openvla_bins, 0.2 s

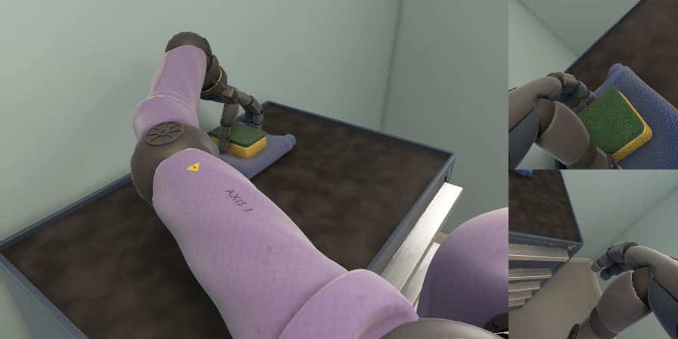R 447 -27 486, 3 85 53, -11 -52 84, 83, tips 17 -11 104, 26 92 107, 7 92 107. L -31 -69 789, 1 85 53, -60 43 -68, 81, tips 17 8 105, 26 -89 106, 7 -89 106. Camera 407, -2 -85 -53

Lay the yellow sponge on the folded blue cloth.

128 128 128 128 128 128 255 128 128 128 128 128 128 128 128 128 128 127 127 128 128 128 248 128 128 128 128 128 128 128 128 128
